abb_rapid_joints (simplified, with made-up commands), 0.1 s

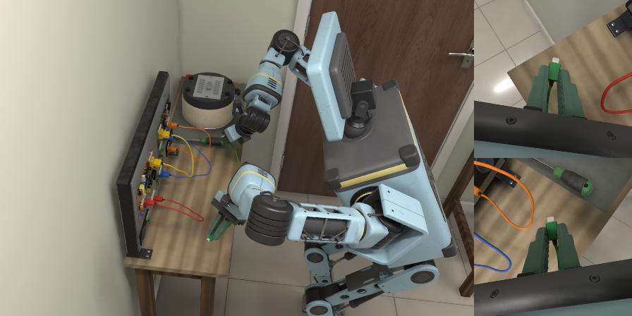R joints 149 32 -117 121 73 -92 131, 513 -209 155, 44 -42 -80, -69 -72 -1, 13. L joints 146 24 -121 119 -107 90 -41, 509 187 113, 42 45 -79, 73 -69 -1, 13. Torso joints 315. Base. Camera 446 1060 1248, 2 -73 -68, -99 -9 7
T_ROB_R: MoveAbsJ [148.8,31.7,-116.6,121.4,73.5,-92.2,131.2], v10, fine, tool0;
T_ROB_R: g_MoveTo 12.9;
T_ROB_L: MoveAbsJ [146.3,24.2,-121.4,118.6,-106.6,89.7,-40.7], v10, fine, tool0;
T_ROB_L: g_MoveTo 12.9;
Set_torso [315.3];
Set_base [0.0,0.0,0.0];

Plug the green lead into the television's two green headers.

T_ROB_R: MoveAbsJ [149.5,30.5,-114.4,121.0,72.6,-89.8,124.4], v200, fine, tool0;
T_ROB_R: g_MoveTo 0.0;
T_ROB_L: MoveAbsJ [147.2,27.8,-122.5,121.6,-112.3,85.2,-48.2], v150, fine, tool0;
T_ROB_L: g_MoveTo 0.0;
Set_base [0.1,0.0,0.0];
